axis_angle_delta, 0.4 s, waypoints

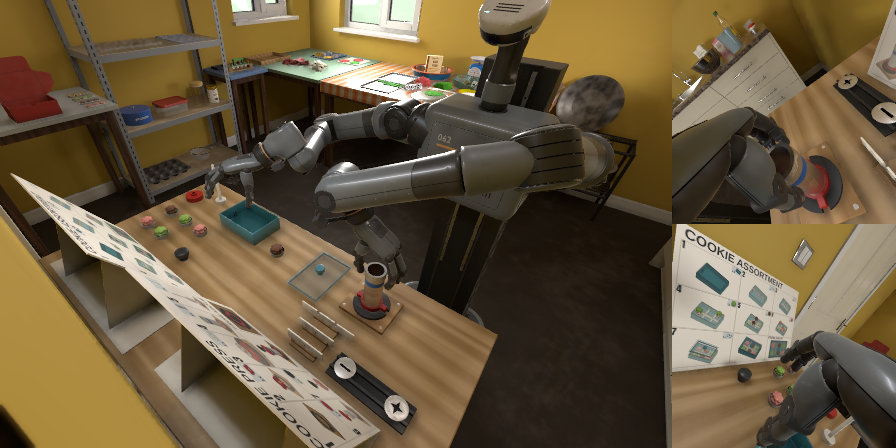R 536 -448 169, 31 -14 -94, 63 -71 31, 86, tips 16 -5 124, 28 97 125, 6 98 125, -13 40 67. L 456 -23 117, 0 -1 -100, 16 -99 1, 56, tips 16 -11 123, 27 -83 125, 6 -83 124, -13 -40 66. Base. Camera 893 229 647, -60 -51 -62, -66 75 2

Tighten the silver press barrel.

right position: 0.0 0.1 -0.1; rotation: -0.10 0.97 0.24 0.1; gripper: 8.6; thumb: 0.0 -0.1 0.0; index: 0.0 0.0 0.0; middle: 0.0 0.1 0.0; ring: 0.0 0.0 0.0
left position: 0.0 0.1 -0.1; rotation: 0.00 0.01 1.00 46.6; gripper: 5.6; thumb: 0.0 0.1 0.0; index: 0.0 0.0 0.0; middle: 0.0 0.0 0.0; ring: 0.0 0.0 0.0
base: 0.0 0.0 0.0
